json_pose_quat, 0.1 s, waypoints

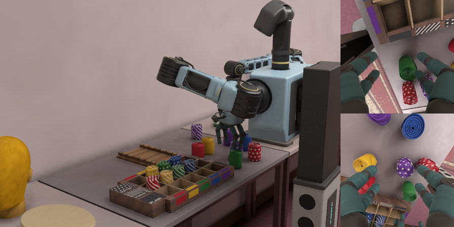R 343 -220 991, 0 0 -100, -97 -24 -1, 66, tips 19 -41 131, 19 41 131, -19 41 131, -19 -41 131. L 252 -21 951, 1 0 -100, 93 -36 0, 66, tips 19 41 131, 19 -41 131, -19 -41 131, -19 41 131. Base. Camera -565 1543 1536, 56 -79 -25, -82 -57 -2
{"right": {"position": [0.343, -0.220, 0.991], "rotation": [0.003, -0.789, 0.615, 0.000], "gripper": 0.066, "thumb": [0.019, -0.041, 0.131], "index": [0.019, 0.041, 0.131], "middle": [-0.019, 0.041, 0.131], "ring": [-0.019, -0.041, 0.131]}, "left": {"position": [0.252, -0.021, 0.951], "rotation": [0.001, 0.824, 0.567, 0.003], "gripper": 0.066, "thumb": [0.019, 0.041, 0.131], "index": [0.019, -0.041, 0.131], "middle": [-0.019, -0.041, 0.131], "ring": [-0.019, 0.041, 0.131]}, "base": [0.000, 0.000, 0.000]}

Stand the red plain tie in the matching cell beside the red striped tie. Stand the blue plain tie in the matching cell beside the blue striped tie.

{"right": {"position": [0.349, -0.213, 0.992], "rotation": [0.001, -0.789, 0.614, 0.000], "gripper": 0.067, "middle": [-0.019, 0.042, 0.131], "ring": [-0.019, -0.042, 0.131]}, "left": {"position": [0.257, -0.014, 0.950], "rotation": [0.000, 0.825, 0.564, 0.002], "gripper": 0.067, "thumb": [0.019, 0.042, 0.131], "middle": [-0.019, -0.042, 0.131], "ring": [-0.019, 0.042, 0.131]}, "base": [-0.024, -0.012, -0.061]}
